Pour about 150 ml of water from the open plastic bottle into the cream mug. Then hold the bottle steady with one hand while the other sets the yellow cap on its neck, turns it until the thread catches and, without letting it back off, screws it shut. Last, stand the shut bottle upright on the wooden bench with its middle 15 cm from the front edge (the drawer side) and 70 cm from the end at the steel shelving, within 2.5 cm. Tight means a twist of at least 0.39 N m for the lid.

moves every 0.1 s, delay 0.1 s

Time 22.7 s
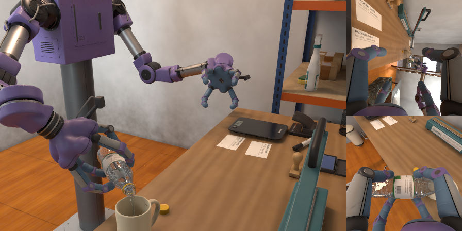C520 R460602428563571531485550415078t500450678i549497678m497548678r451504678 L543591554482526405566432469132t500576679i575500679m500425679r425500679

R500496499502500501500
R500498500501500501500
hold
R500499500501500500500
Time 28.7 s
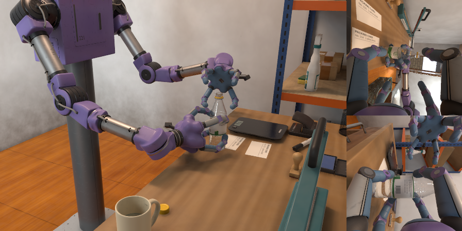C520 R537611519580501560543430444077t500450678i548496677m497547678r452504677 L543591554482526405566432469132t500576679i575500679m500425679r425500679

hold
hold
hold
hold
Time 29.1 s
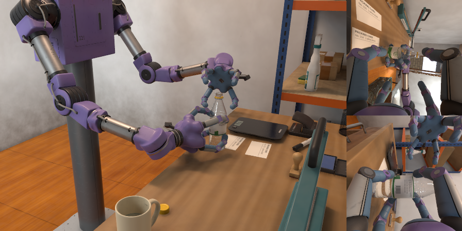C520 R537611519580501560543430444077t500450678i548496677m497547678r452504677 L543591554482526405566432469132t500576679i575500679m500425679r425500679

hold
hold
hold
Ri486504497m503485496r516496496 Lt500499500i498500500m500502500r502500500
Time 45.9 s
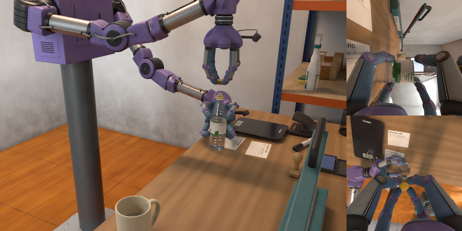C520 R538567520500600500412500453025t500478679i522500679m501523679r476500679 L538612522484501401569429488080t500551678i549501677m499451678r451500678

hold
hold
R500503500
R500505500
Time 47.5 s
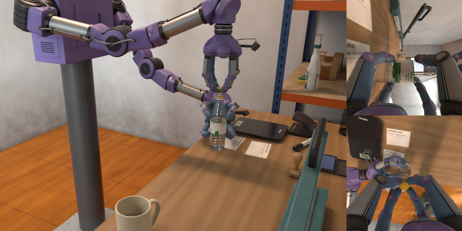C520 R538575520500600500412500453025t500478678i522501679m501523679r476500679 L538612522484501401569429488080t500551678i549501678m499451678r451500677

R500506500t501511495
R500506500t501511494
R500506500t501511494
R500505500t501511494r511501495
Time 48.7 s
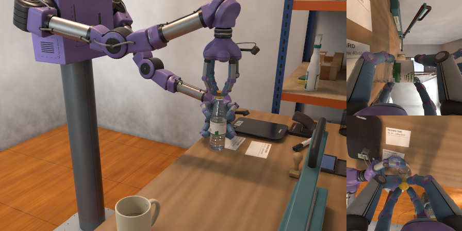C520 R538577520500600500412500453025t500478679i522501679m500523679r476500679 L538612522484501401569429488080t500551678i549501678m500451678r451500677

R500501500500525500500t501519489i479501488m499473483r522500487
R500502500500532500500t501519489r522500488
R500502500500533500500t501519489
R500502500500533500500t502519489m499473484
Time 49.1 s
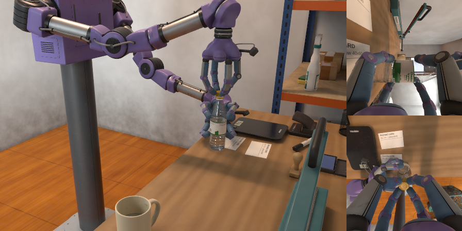C520 R538578520500600500402500481024t500478679i522500678m501523678r477501678 L538612522484501401569429488080t500551678i549501678m500451678r451500677

R500502500500533500500t502519489 Li484487494
R499501500500533500500t502519489
R499502500500534500500t502519489
R499502500500534500500t502519489
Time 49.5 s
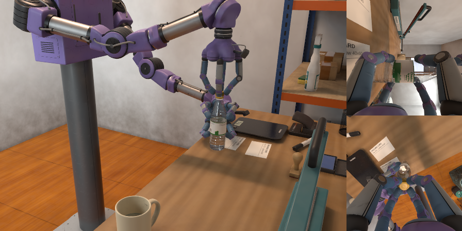C520 R538578520500600500404500529024t500478679i522500678m501522678r477501678 L538612522484501401569429488079t500551678i549501678m500451678r451500677

R500502500500533500500t502519489
R500502500500533500500t502519489
R499502500500533500500t502519489
R499502500500533500500t502519489
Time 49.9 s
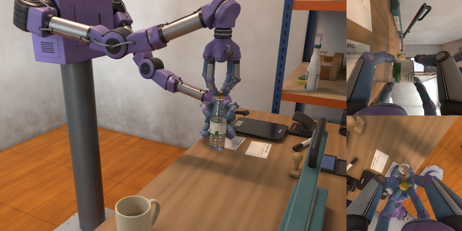C520 R538578520500600500429500571024t500478679i522500678m501523678r477501678 L538612522484501401569429488080t500551678i549501678m500451678r451500677

R500502500500533500500t502519489
R500502500500533500500t502519489
R499502500500533500500t502519489
R499502500500533500500t502519489
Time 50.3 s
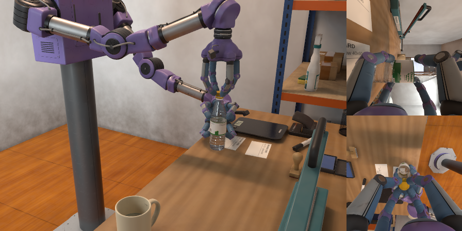C520 R538578520500600500471500596024t500478679i522500678m501523678r477501678 L538612522484501401569429488080t500551678i549501678m500451678r451500677

R499502500500533501500t502519489r521499489
R500502500500533501500t502519489
R500502500500533500500t502519489
R499502500500534500500t502519489
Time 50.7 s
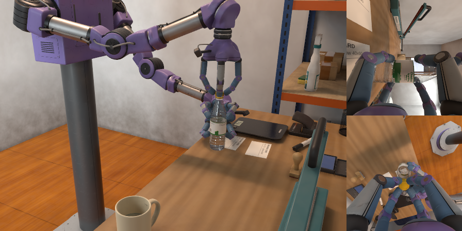C520 R538578520500600500519500598024t500478679i522500678m501522678r477500678 L538612522484501401569429488080t500551678i549501678m500451678r451500677

R499502500500534500500t502519489
R500502500500533501500t502519489
R500502501500533501500t502519489
R500502501500533500500t502519489
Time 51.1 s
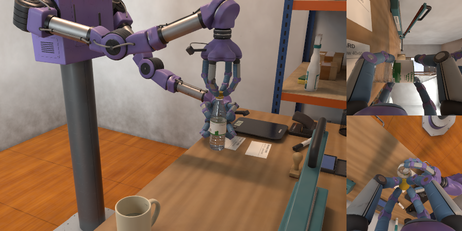C520 R538578520500600500568500574024t500478679i522500678m501522678r477500678 L538612522484501401569429488079t500551678i549501678m500451678r451500677

R500502500500533500500t502520489
R500502500500533501500t502520489
R500502500500533501500t502520489
R499502501500533500500t502520489
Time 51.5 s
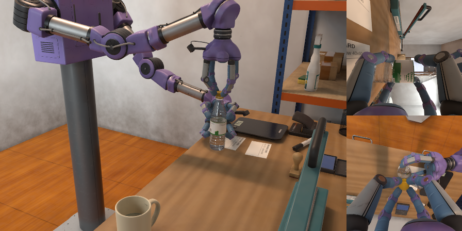C520 R538578520500600500592500539024t500478679i522500678m501523678r477500678 L538612522484501401569429488079t500551678i549501678m500451678r451500677

R499502500500533500500t502520488
R500502500500533500500t502520488
R500502500500533501500t502520488
R500502500500533501500t502520488
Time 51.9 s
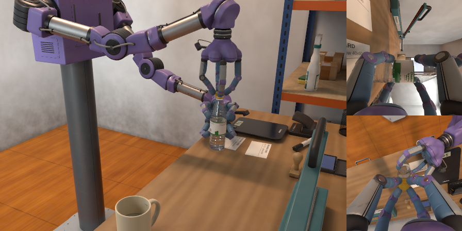C520 R538578520501600500599499485024t500479679i522500678m501523678r477500678 L538612522484501401569429488079t500550678i549501678m500451678r451500677

R500502500500533500500t502520488i480501489
R500502500500533500500t502520488
R500502500501533500500t502520488
R500502500501534500500t502520488
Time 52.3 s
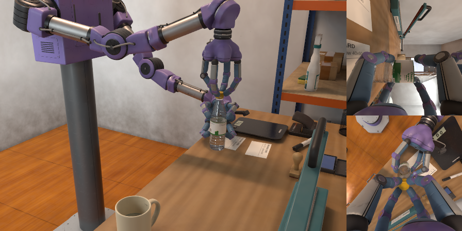C520 R538578520500600499584499446024t500479678i522500678m501523678r477500678 L538612521484501401569429488079t500550678i549501678m500451678r451500677

R500502500500534500500t502520488
R500502500500533501500t502520488i480504489m496474484r520496489
R500502500500533501500t503520488i480506489r520494489
R500502500500534500500t503519489i480508489m492474485r520492489
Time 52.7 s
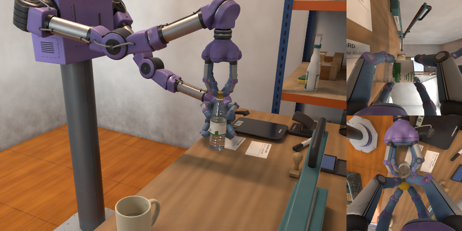C520 R538578520500600500544500410023t500479678i522496678m506522678r478504678 L538612522484501401569429487079t500551678i549501678m500451677r451500677

R501502500500534500500t503519489i480509489m489474484
R501502500500534500500t503519489i480511489m487474485r519489490
R500501499500535500500t503519489i482513490m486474485r520485489
R500501499500533500500t503518489i483515490m485474485r520483489
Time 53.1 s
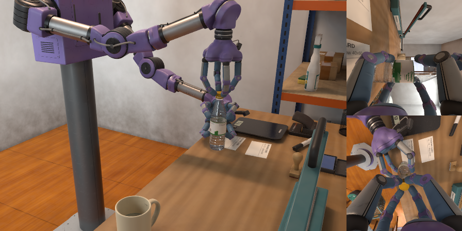C520 R538578520500600500497500400022t500480678i520494678m508522678r478509678 L538612522483502401569429487079t500551678i549501678m500452677r451500677

R500502499500525500500t503518489i484516490m483475485r521480488
R500502499500517500500t503519489m482476486r521478488
R500500500500497500500t503519489m480477486r523479487 L500500500500500500500
Rt503519489i485514492m479478486
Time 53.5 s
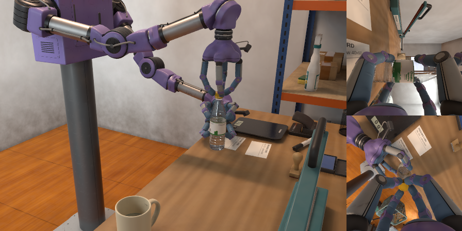C520 R538578520500600500468500405020t500479678i518500676m508518677r475509679 L538612522482501402569429487079t500550678i550502678m500452677r452499677

Rt503520489i488506494m481480487r525480486
Rt503520488i490501495m482480487r526481485
Rt503521488
Rt502516491i493500496m491484490r522490488
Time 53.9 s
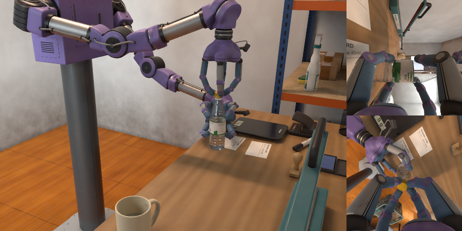C520 R538578520500600500476500403021t500478679i516506676m505518677r473506680 L538612522481501402568428486079t500550678i550502678m501451677r452499677

R500500500t501506497i497500499m496495498r507496497
R500499500t500499500i501501500m500501500r499500500 Lt500487495i483487494m510514496r512512497
Rt500497500i503501500m499503500r497499500
Rt500495500i504501500m498505500r495499500
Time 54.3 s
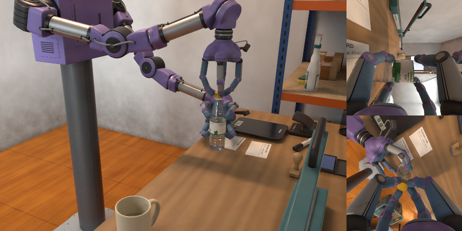C520 R538578520500600500476500403023t500477679i518505677m507519677r473507680 L538612522482501402569428486079t500550678i550501678m500451677r451499677

Rt500493499i510498500m495509500r494495499
R500499500500497500500i510496501m495511501r496495499
R500500500500480500500t500498500i508495502m494509502r500495500 Li482487493r513512496
R500500500500462500500m497503501r502497500
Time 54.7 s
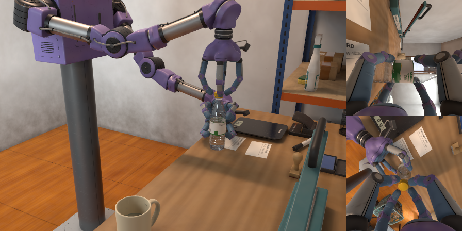C520 R538578520500600500480500402040t500469678i527503677m502529678r467502679 L538612522482501402569429487079t500550677i549501678m500451677r451499677

R500500500500453500500m499500501
R500500500500451500500
R500500500500450500500i501499501
R500500500500450500500r501500500
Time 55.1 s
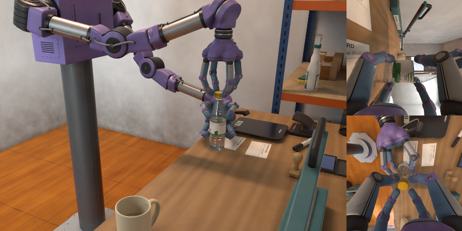C520 R538578520500600500546500411041t500470679i530501678m500531679r469500679 L538612522483502402569429487079t500550677i549501677m500451677r451499677

R500500500500450500500i500499500
R500500500500451500500
R500500500500457500500
R500500500500475500500
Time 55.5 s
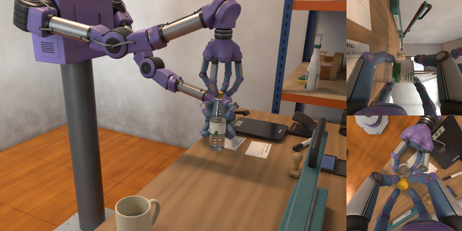C520 R538578520500600500593500464041t500470679i530500679m500531679r470500679 L538612522483502402569429487079t500550677i549501677m500451677r451499677

R500500500500491500500 Li483487494m511515495
hold
hold
Rt500505500i495500500m500495500r506500500
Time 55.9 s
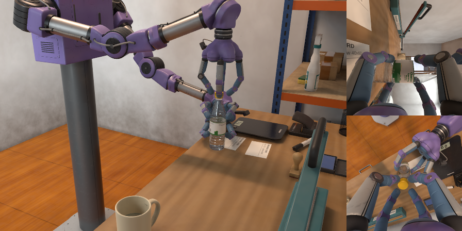C520 R538578520500600500598500478041t500470679i530500679m500531679r470500679 L538612522483502402569429487079t500550677i549501677m500451677r451499677

hold
Rt500505500m500495500r506500500
Rt500500499i495500500m500495500r506500500
Ri495500500m500495500r501500499
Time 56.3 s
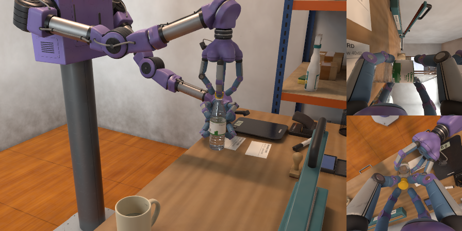C520 R538578520500600500598500478032t500474679i525500679m500526679r475500680 L538612522483502402569429487079t500550677i549501677m500451677r451499677

R501501500i495500500m500495500r501500499
Ri500500499m500494500
R500502500i501500499m500494499
R499503500i497501499m500497499r503500499
